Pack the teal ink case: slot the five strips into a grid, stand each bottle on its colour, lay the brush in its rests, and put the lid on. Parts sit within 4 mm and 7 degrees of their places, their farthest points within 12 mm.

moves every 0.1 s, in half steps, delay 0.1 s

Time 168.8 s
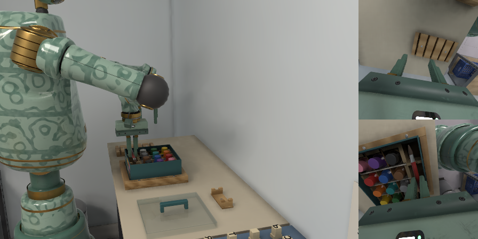C514 R455605540499600500403499474009e480535474 L462594614499600499403499475056e404533656

R500514500e494514499
R500514500e494516499
R500512500
R500510500
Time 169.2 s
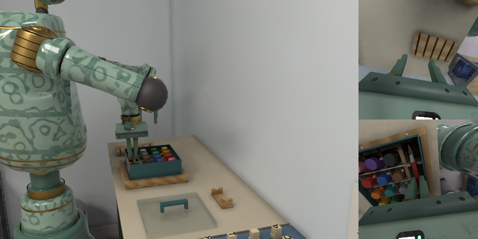C514 R455607540500600500403500474009e479538474 L462594614499600499403499475056e404534656

hold
hold
hold
R497500500500500500510
R497500500500500500504
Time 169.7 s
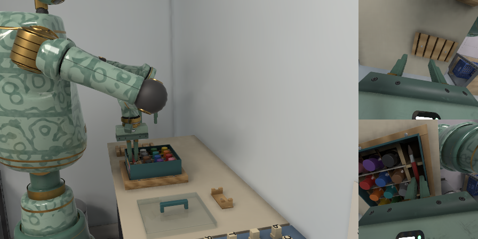C514 R455608540500600500403500474009e479538474 L462594614499600499403499475056e404533656

hold
hold
hold
hold
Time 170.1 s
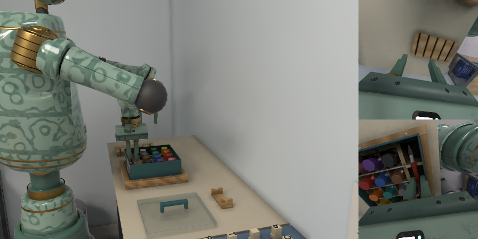C514 R455609540500600500403500474013e479538474 L462594614499600499403499475056e404534656

hold
R500484500
R502464499
R502434496
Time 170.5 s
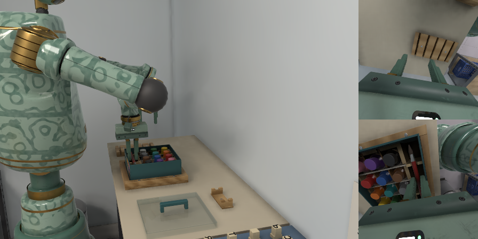C514 R455605540500600500403500474013e480536474 L462594614499600499403499475056e404534656

R506414488500504500500
R519426458500518500500
R536454428498534501523
R545478413498548501500
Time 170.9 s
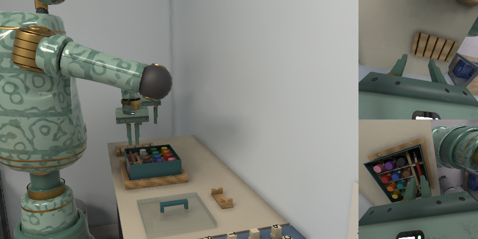C514 R461589529500600500400500492027e482527463 L462594614499600499403499475056e404534656

R545494411500558500500
R543500412500562500500
R545500413498562501500
R546500412498562501500
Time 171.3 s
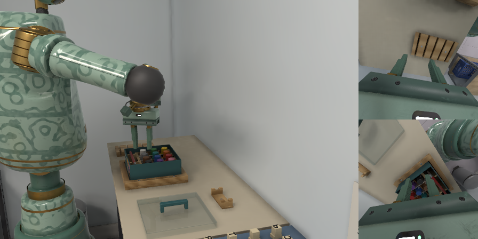C514 R471589510499600500407499538036e477526441 L462594614499600499403499475056e404534656

R545500411499560498500
R545500411499560498500
R545500413500560500500
R545500413500562500500
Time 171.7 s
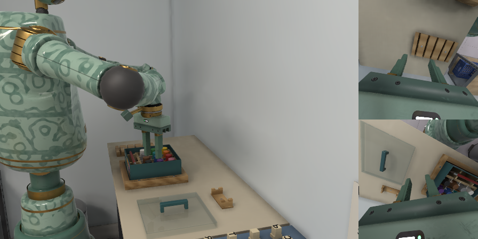C514 R480589493500600501430499571036e466524422 L462594614499600499403499475056e404534656

R546500412498562501500
R546502412498560501500
R543508417500556500500
R533534435499536498500
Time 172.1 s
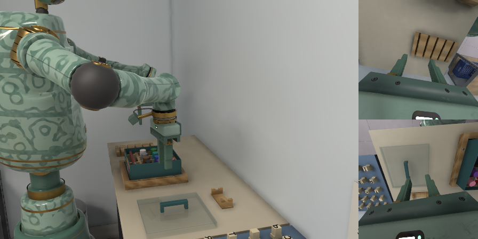C514 R490590474499600501469499595036e456521412 L462594614499600499403499475056e404534656

R521560459499514498500
R508558481
R502542496
R500520500
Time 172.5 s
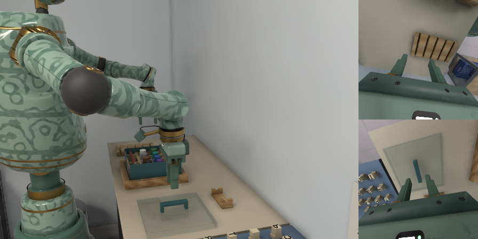C514 R493602468499600500475500597036e454524411 L462594614499600499403499475056e404534656

hold
hold
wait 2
R500510500
R502524499
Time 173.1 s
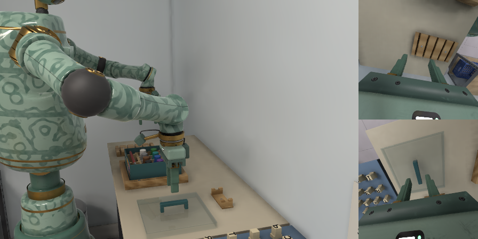C514 R493603468500600500475500597036e454525411 L462594614499600499403499475056e404533656

R503542500
R503554500
R502546499
R499530498
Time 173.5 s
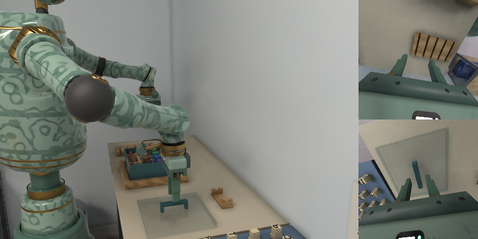C514 R493612468499600500474500597036e455529414 L462594614499600499403499475056e404534656

R497514500
R500504500
hold
R500498500500498500472
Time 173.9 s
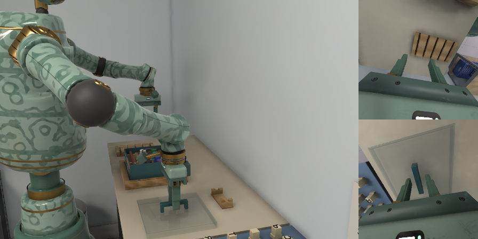C514 R493615468500600500475500597036e455530414 L462594614499600499403499475056e404533656

R498498501
hold
hold
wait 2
R500484500
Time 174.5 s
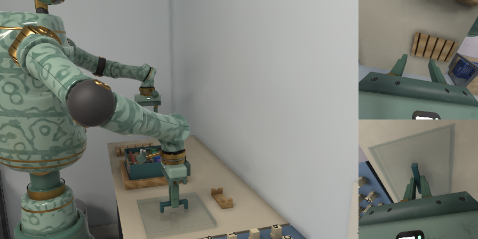C514 R493615468500600500474500596013e455530414 L462594614499600499403499475056e404534656

R500462500
R498432504
R494408512
R487406542498492501500
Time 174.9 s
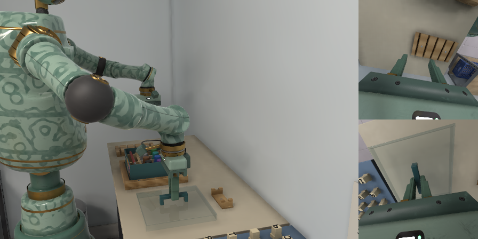C514 R493602470500600500474500596013e455525412 L462594614499600499403499475056e404534656

R477418573498480501500
R473450591500460500500
R473478596501442502500
R472494599501434502500
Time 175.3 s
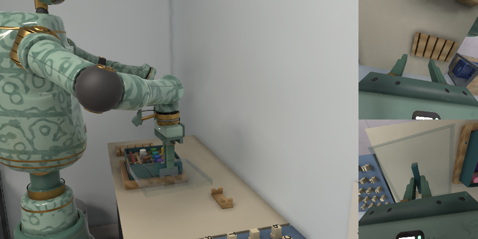C514 R488590487499600500448500585013e464525420 L462594614499600499403499475056e404534656

R471498600500434500500
R472498599502436499500
R471498597503436500500
R471498597501434502500
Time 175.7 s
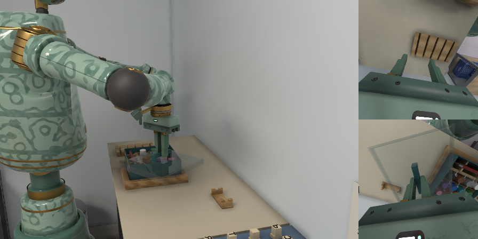C514 R482590507500600500416500555013e475527438 L462594614499600499403499475056e404534656

R471498597500436500500
R471498600502436499500
R471498597503436500500
R473498591501440502500
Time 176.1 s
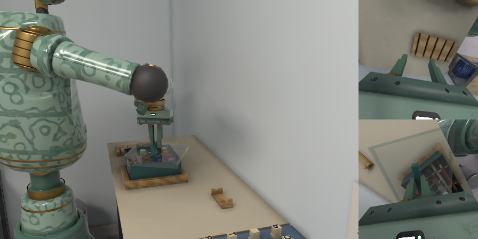C514 R476590528499600500400499508013e482526459 L462594614499600499403499475056e404533656

R476500584500446500500
R483508561502466499500
R490514533503486500500
R496510511
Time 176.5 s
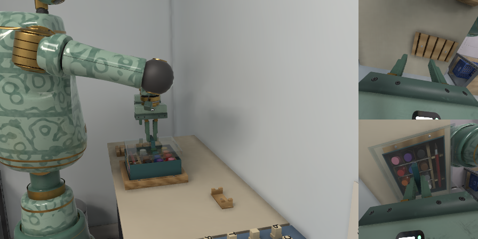C514 R472592545499600500403499475013e483526474 L462594614499600499403499475056e404534656

R498504501500500500500
hold
hold
hold
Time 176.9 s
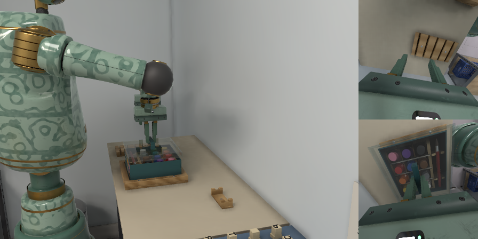C514 R471593545499600500403499474013e483526474 L462594614499600499403499475056e404534656

hold
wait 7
R497502500502500499500
R497506500
R499508498
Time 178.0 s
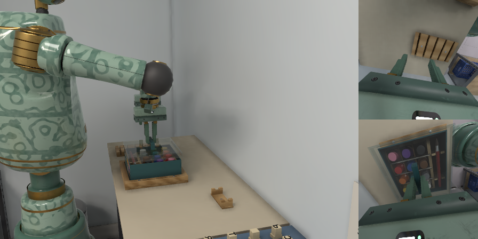C514 R471594545499600500403499475013e483527474 L462594614499600499403499475056e404534656

R500508500
R500508500500500497500
R497508500
R497508500500500500500
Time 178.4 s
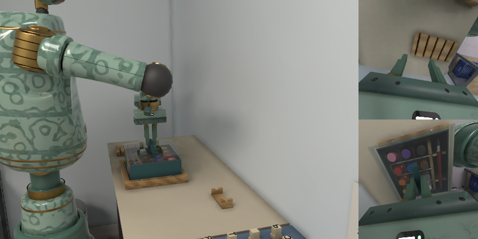C514 R471596545501600500403501475013e482528474 L462594614499600499403499475056e404534656

R500508500
R500508500
R500506500
R499508498
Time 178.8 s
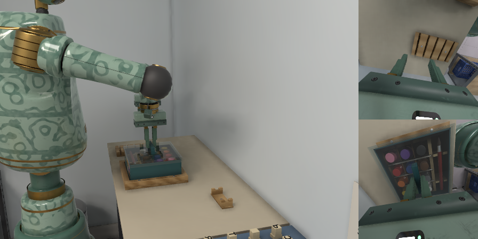C514 R471598545500600500403500475013e482529474 L462594614499600499403499475056e404534656

R499508498
R500508500
R500506500
hold
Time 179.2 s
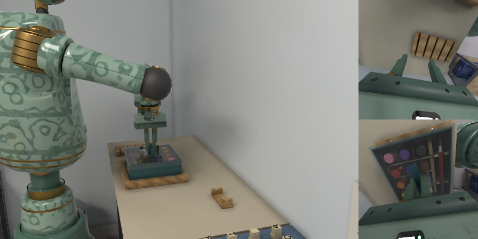C514 R471599545500600500403500475013e482530475 L462594614499600499403499475056e404533656

hold
R500498500
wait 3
R499500498500500500515
R497502500
hold
hold
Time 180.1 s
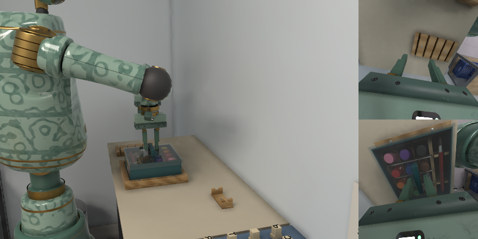C514 R471600545500600500403500475028e482530475 L462594614499600499403499475056e404534656

R499500498
hold
R500500500
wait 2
R499488498502500499527
R499472498
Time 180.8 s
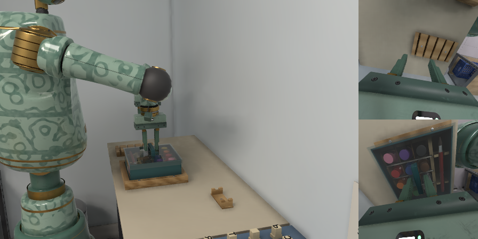C514 R471599545500600501403500475030e482530474 L462594614499600499403499475056e404534656

R500452497500500500500
R501436494
R505428476
R511430454
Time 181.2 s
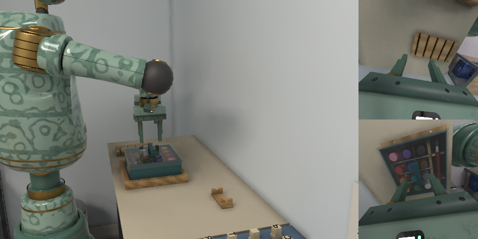C514 R472586543500600501403501475055e484522471 L462594614499600499403499475056e404534656

R516444438
R516462432
R513476448
R509484468
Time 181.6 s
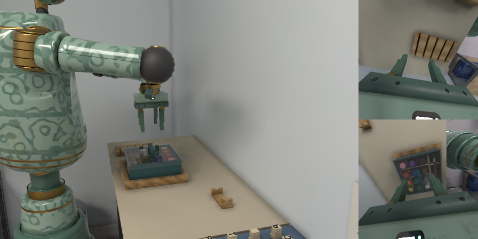C514 R475577531500600501403501475055e484515458 L462594614499600499403499475056e404534656

R504492485
hold
hold
hold
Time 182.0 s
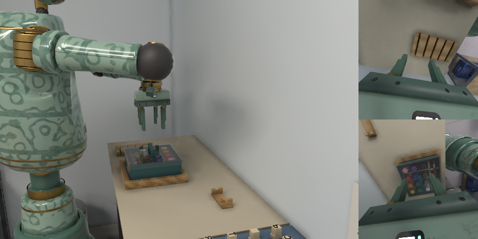C514 R476576528500600501403500474055e484514456 L462594614499600499403499475056e404534656

hold
hold
hold
hold
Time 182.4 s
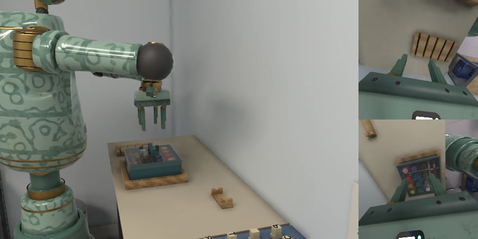C514 R476576528500600501403500475055e484514456 L462594614499600499403499475056e404534656

hold
hold
hold
hold
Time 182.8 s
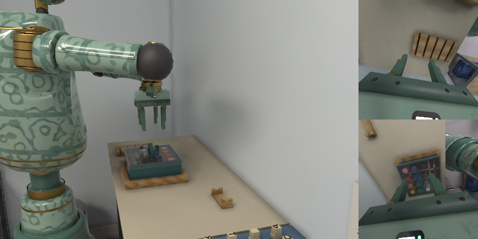C514 R476576528500600501403500475055e484514456 L462594614499600499403499475056e404534656

done
